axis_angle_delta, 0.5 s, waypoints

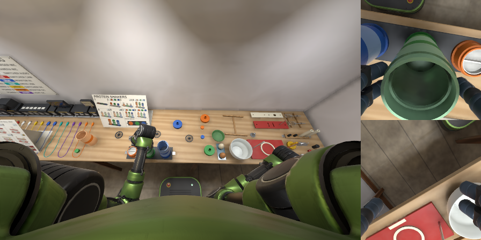R 191 -520 213, 0 0 -100, 48 88 0, 88, tips 0 -53 145, 12 52 147, -12 52 147. L 358 243 178, 1 0 -100, -5 100 0, 74, tips 0 46 146, 12 -45 147, -12 -45 147. Base. Camera 99 -1 968, 51 0 -86, 0 -100 0

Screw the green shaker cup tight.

right position: 0.0 0.0 0.0; gripper: 8.9; thumb: 0.0 0.0 0.0; index: 0.0 0.1 0.0; middle: 0.0 0.0 0.0
left position: 0.0 0.0 0.0; rotation: 0.00 0.01 -1.00 22.8; gripper: 5.6; thumb: 0.0 -1.8 -0.2; index: 0.0 1.3 -0.1; middle: 0.0 1.3 -0.1
base: 0.0 0.0 0.0
